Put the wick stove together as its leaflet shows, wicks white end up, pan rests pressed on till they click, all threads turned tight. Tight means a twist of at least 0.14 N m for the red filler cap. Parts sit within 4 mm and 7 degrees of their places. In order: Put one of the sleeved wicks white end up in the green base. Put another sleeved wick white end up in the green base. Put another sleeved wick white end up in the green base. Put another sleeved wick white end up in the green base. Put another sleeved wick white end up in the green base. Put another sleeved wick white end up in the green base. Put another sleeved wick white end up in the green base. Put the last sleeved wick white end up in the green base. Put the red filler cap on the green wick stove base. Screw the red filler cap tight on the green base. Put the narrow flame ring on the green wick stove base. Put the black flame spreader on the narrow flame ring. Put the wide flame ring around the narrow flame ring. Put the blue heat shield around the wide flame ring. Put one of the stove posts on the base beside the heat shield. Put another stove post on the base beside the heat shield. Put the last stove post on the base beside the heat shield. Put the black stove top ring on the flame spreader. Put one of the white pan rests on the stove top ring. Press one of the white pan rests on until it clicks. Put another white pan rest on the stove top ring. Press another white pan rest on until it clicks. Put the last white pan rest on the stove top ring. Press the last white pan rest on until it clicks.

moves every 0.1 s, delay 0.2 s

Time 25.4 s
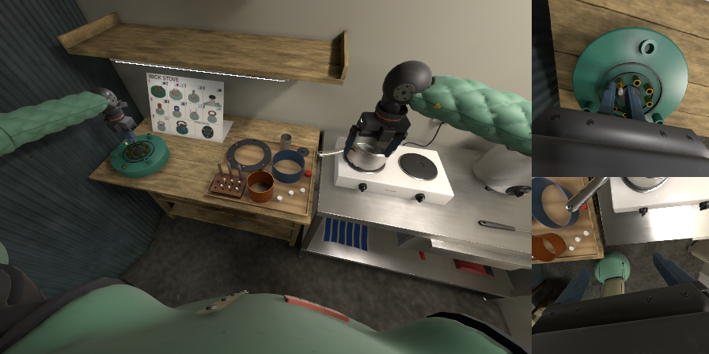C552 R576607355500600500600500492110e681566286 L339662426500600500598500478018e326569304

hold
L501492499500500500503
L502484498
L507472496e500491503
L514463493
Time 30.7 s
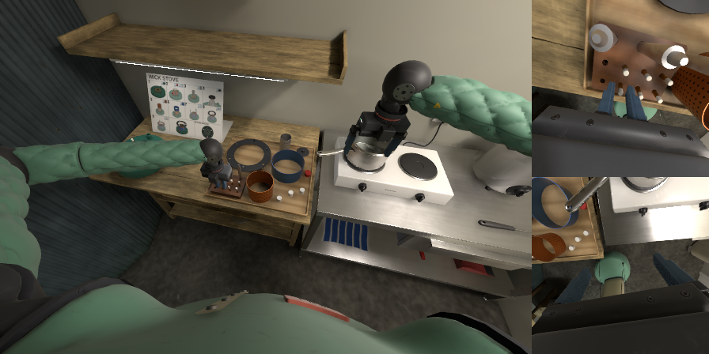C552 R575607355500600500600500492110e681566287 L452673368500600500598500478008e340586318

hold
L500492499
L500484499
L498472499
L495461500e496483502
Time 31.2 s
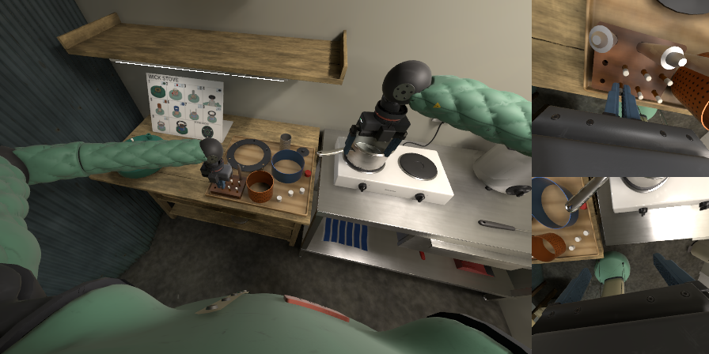C552 R575607355500600500600500492110e681566287 L452671368500600500598500478007e339584318

L487453504e491477498
L478454508e486476492
L467463511
L459470515
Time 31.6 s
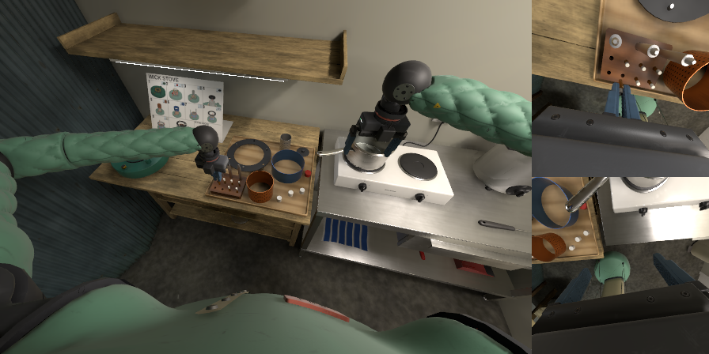C552 R575607355500600500600500492110e680566287 L448655369500600501598500478007e334575315

L452478517
L450486518
L450491518
L451493518e489488484
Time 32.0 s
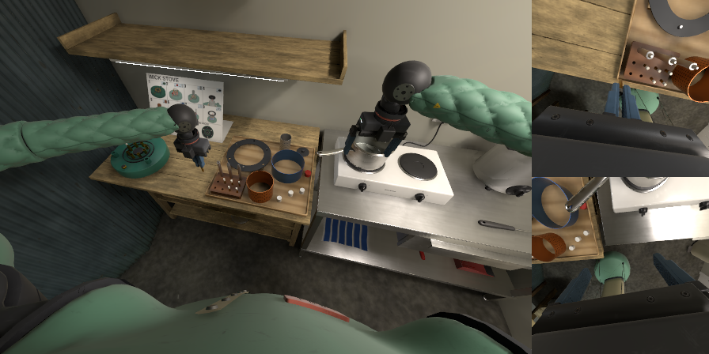C552 R576607355500600500600500492110e681566287 L427643377501600500598499478007e325568304

L450494519
L450494519
L449494518
L450494518
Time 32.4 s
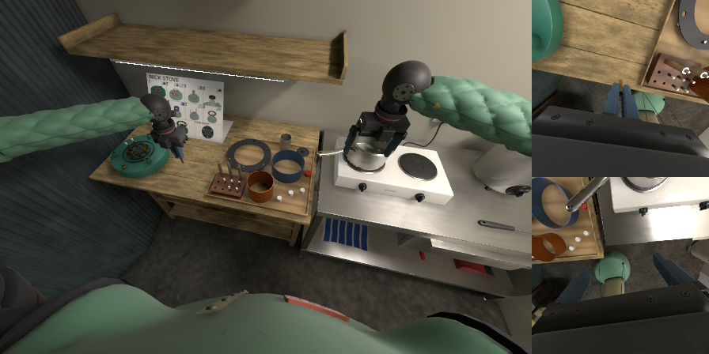C552 R576607355500600500600500492110e681566287 L405641386501600500598499478007e319563295

L450494519
L451494519e497494495
L450493519
L452493518
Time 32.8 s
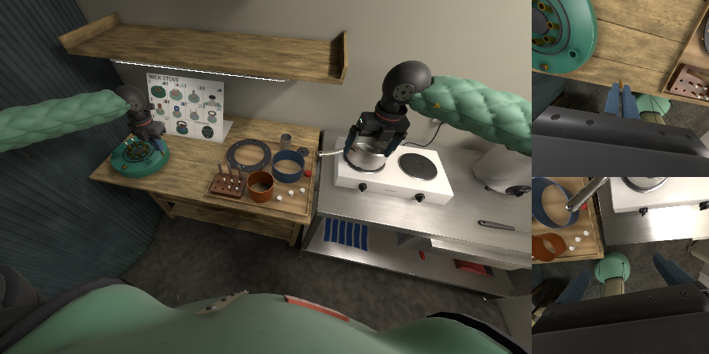C552 R576607355500600500600500492110e681566287 L386640393501600500598499478007e316559289

L451494518
L452495518
L451497519
L451500518
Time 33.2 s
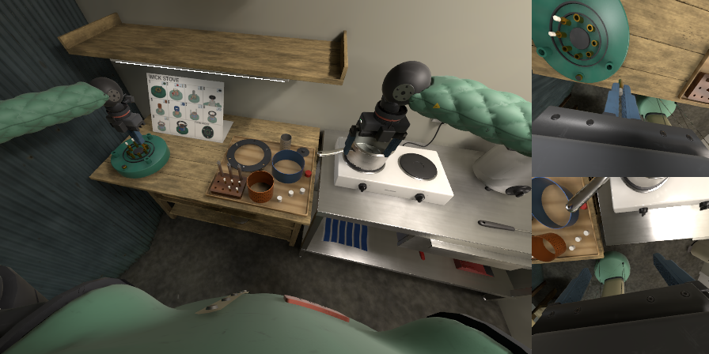C552 R576607355500600500600500492110e681566287 L362638402501600500598499478007e315558286

L453509517e505502511
L457518516
L469526512
L480533507
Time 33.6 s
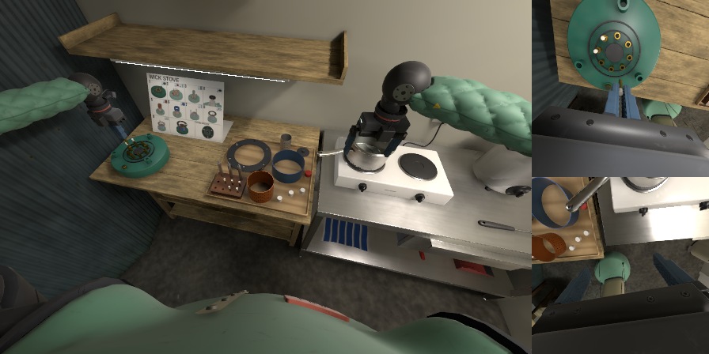C552 R576607355500600500600500492110e681566287 L341642410501600500598499478007e316559288

L491528503
L499516500
L502506498
hold
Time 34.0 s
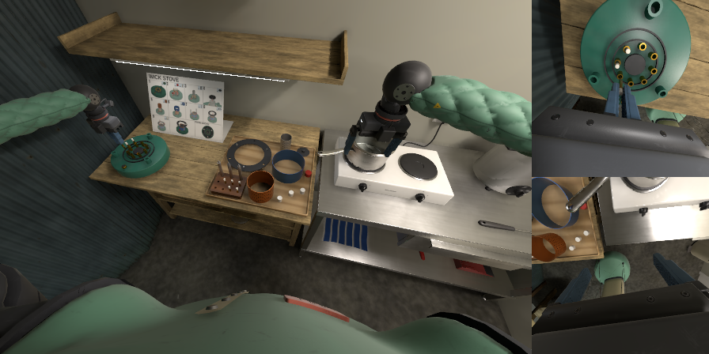C552 R576607355500600500600500492110e682566286 L336653412500600500598500478007e318563291

hold
hold
hold
hold
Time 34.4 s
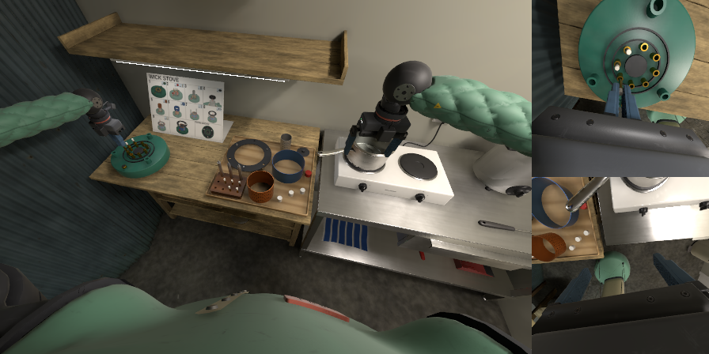C552 R576607355500600500600500492110e681566287 L336654412500600500598500478007e318563291

L501497499
hold
L501497499
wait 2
L501499499
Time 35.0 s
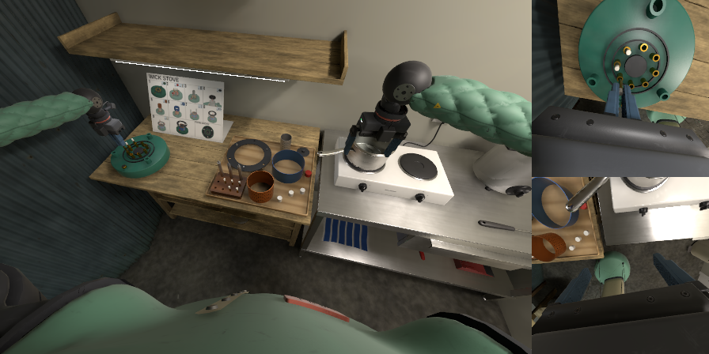C552 R576607355500600500600500492110e681566287 L336654412500600500598500478007e318563291

L501501499
L500504499
L500507499
L501510499
L501511498
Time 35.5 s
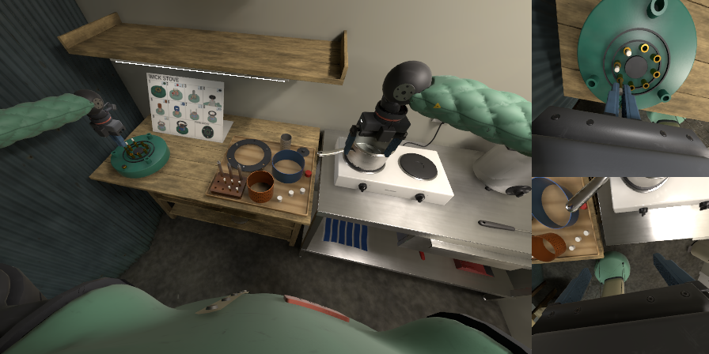C552 R576607355500600500600500492110e681566287 L336657412500600500598500478007e318564291

L501509498
L501507499
hold
hold
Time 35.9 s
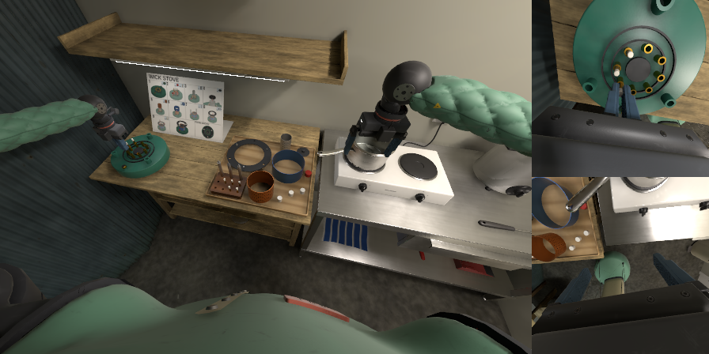C552 R576607355500600500600500492110e681566286 L336662412500600500598500478007e319565292

hold
L501498499
L501498499500500500511
hold
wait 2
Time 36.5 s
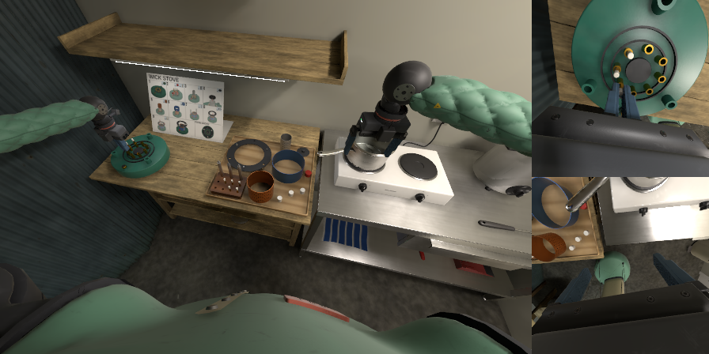C552 R576607355500600500600500492110e681566286 L336662412500600500598500478013e319566292

hold
hold
hold
hold
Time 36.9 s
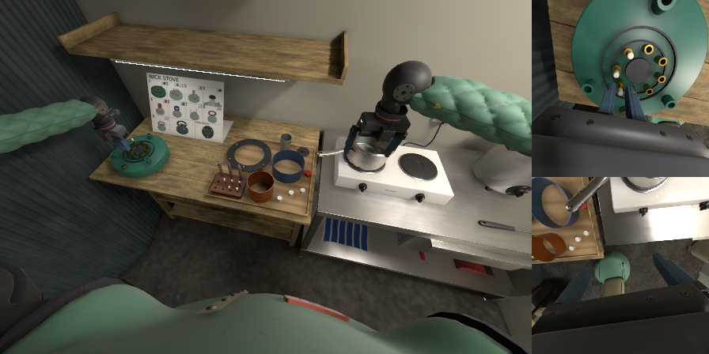C552 R576607355500600500600500492110e681566286 L336662412500600500598500478018e319566292

hold
hold
hold
hold
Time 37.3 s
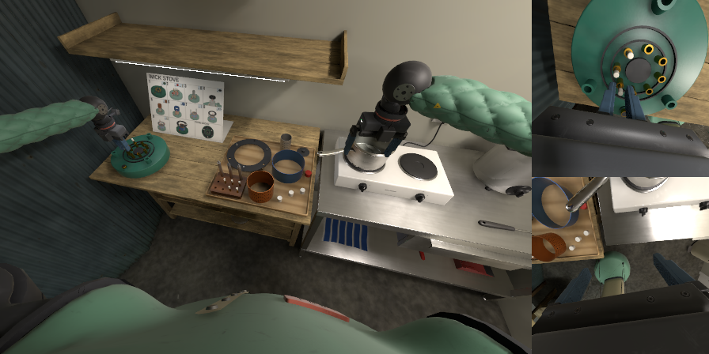C552 R576607355500600500600500492110e681566286 L336662412500600500598500478018e319566292

hold
hold
hold
L501492499500500500503
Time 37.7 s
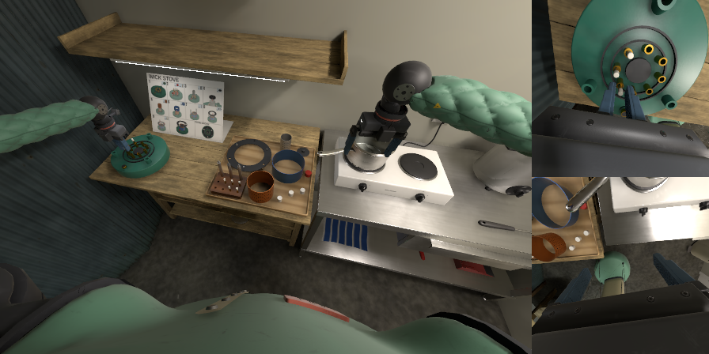C552 R576607355500600500600500492110e681566286 L336662412500600500598500478018e319566292

L501484498
L504472494
L509464489
L519467478e493486488
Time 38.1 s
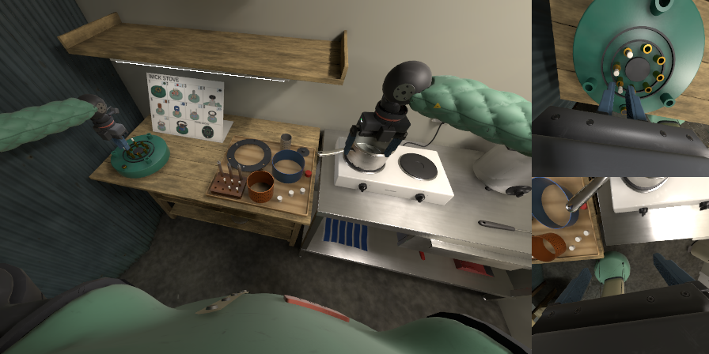C552 R576607355500600500600500492110e682566286 L337656411500600500598500478021e318564290

L530478468
L536491465
L540502466
L545508472
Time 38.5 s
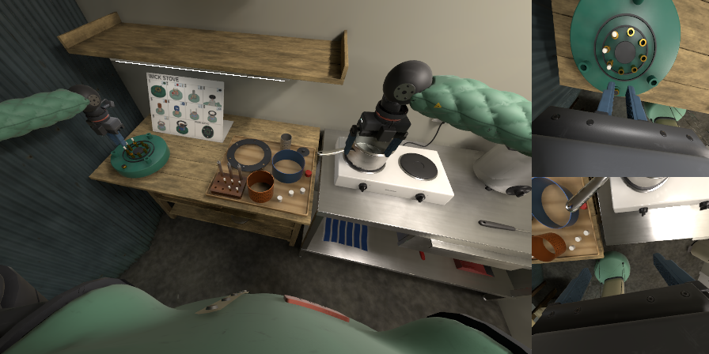C552 R576606355500600500600500492110e681566287 L345646402500600500598500478021e314558282

L548509476
L550509481
L551508484500500500500
L553508486
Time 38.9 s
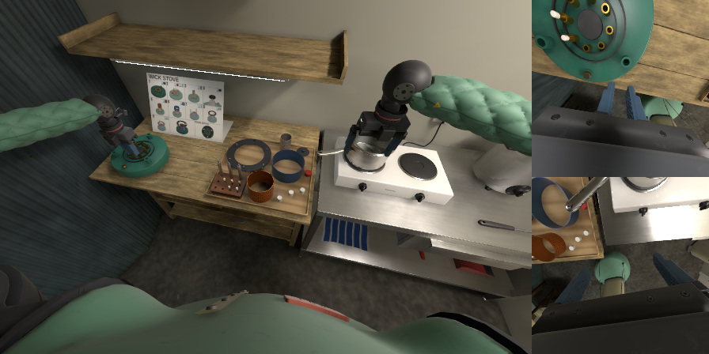C552 R576606355500600500600500492110e681566287 L365650391500600500598500478021e313559281

L553507488e511510524
L553507490e512510526
L553507491e515514529
L552508492e516517529
